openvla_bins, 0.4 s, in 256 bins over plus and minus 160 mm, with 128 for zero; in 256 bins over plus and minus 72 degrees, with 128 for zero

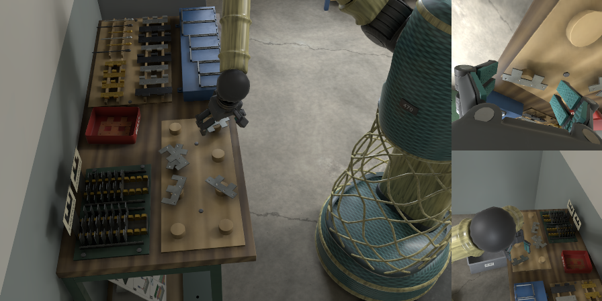R -23 -87 1405, -18 35 92, -89 34 -31, 105. Camera 1038, -1 -67 -74

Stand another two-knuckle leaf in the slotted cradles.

127 128 130 128 128 128 240
